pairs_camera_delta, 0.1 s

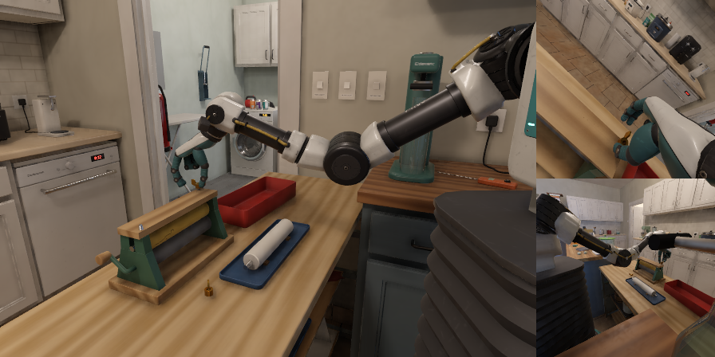R -202 10 893, 0 95 30, -97 -8 25, 42, tips 15 20 124, 23 76 125, 7 77 125, -10 40 66, -21 39 60. Base. Camera 1243, 0 -96 -29

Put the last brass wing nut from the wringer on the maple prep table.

position x=+2 y=-7 z=+22 rotation rx=-0.3 ry=+0.1 rz=-0.2 grip=+2 thumb thumb_x=+0 thumb_y=-2 thumb_z=+0 index index_x=+0 index_y=+0 index_z=+0 middle middle_x=+0 middle_y=+0 middle_z=+0 ring ring_x=+0 ring_y=+0 ring_z=+0 little little_x=+1 little_y=+0 little_z=-1
